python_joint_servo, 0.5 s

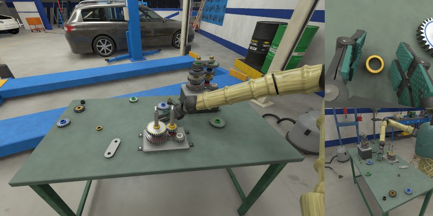R joints 121 47 40 111 -105 -12 -148, 813 -163 33, 53 52 -67, 70 -72 -1, 48. Torso joints 498. Base. Head -11 35. Camera 137 -18 583, 80 -16 -58, -20 -98 0
arm.servo_j([2.105, 0.819, 0.694, 1.937, -1.837, -0.209, -2.589])
arm.gripper.move(0.048)
torso.move(0.498)
base.move(0.000, 0.000, 0.000)
head.move(-0.198, 0.615)

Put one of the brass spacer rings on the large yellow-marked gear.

arm.servo_j([2.106, 0.819, 0.694, 1.938, -1.838, -0.209, -2.587])
arm.gripper.move(0.019)
